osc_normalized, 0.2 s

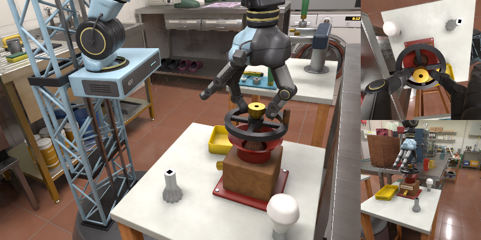R 618 -277 1068, 0 0 -100, -93 38 0, 44, tips 0 -35 176, 30 122 159, 0 33 178, -30 122 159. Camera 647 -838 1357, -31 81 -50, 95 31 -8

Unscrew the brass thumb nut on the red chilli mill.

[0.000, 0.000, 0.000, 0.000, 0.000, 0.000, 0.45, 0.000, 0.015, 0.000, 0.000, -0.009, 0.009, 0.000, -0.014, 0.000, 0.000, -0.003, 0.009]
